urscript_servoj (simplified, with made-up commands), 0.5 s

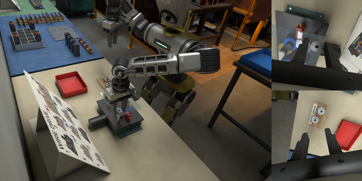R joints 151 40 -119 115 -44 87 129, 322 -151 1094, 0 0 -100, 92 38 0, 36. L joints 120 26 -124 86 119 -74 130, 494 143 950, 0 0 -100, 99 -14 0, 35. Torso joints 346. Base. Camera 857 584 1517, -56 -55 -62, -75 65 10
right: servoj([2.6378, 0.6898, -2.0819, 2.0108, -0.7657, 1.5112, 2.2544])
right: rq_move(171)
left: servoj([2.0933, 0.4575, -2.1637, 1.5034, 2.0805, -1.2972, 2.2649])
left: rq_move(175)
set_torso([0.346])
set_base([0.000, 0.000, 0.0000])

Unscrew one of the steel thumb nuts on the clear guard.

right: servoj([2.6394, 0.6905, -2.0811, 2.0093, -0.7644, 1.5136, 2.2535])
left: servoj([2.0116, 0.4985, -2.0280, 1.5030, 1.9786, -1.3809, 1.1868])
left: rq_move(182)
set_torso([0.345])
set_base([0.000, 0.000, -0.0002])
